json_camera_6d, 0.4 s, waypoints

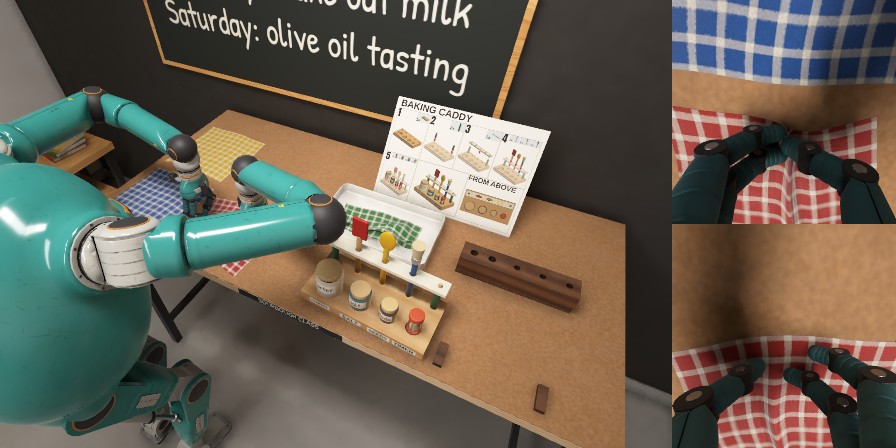R -215 38 1101, -1 71 71, -47 62 -63, 29, tips 0 -27 146, 12 31 147, -12 6 147. L -394 -27 1172, -1 71 70, 48 -61 63, 0, tips 0 6 138, 12 -6 141, -12 -3 141. Base. Camera 828, 0 -70 -71
{"right": {"position": [-0.215, 0.038, 1.101], "rotation": [0.883, 0.340, -0.323, -0.469, 0.620, -0.629], "gripper": 0.029, "thumb": [0.000, -0.027, 0.146], "index": [0.012, 0.031, 0.147], "middle": [-0.012, 0.006, 0.147]}, "left": {"position": [-0.394, -0.027, 1.172], "rotation": [-0.878, -0.340, 0.338, 0.479, -0.614, 0.627], "gripper": 0.000, "thumb": [0.000, 0.006, 0.138], "index": [0.012, -0.006, 0.141], "middle": [-0.012, -0.003, 0.141]}, "base": [0.000, 0.000, 0.000]}

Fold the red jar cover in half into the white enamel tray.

{"right": {"position": [-0.215, 0.042, 1.104], "rotation": [0.883, 0.342, -0.323, -0.470, 0.614, -0.634], "gripper": 0.000, "thumb": [0.000, 0.001, 0.135], "index": [0.012, 0.010, 0.141], "middle": [-0.012, -0.014, 0.136]}, "left": {"position": [-0.394, -0.026, 1.173], "rotation": [-0.877, -0.340, 0.338, 0.480, -0.613, 0.628], "gripper": 0.000, "thumb": [0.000, -0.009, 0.132], "index": [0.012, 0.003, 0.137], "middle": [-0.012, 0.014, 0.135]}, "base": [0.000, 0.000, 0.000]}
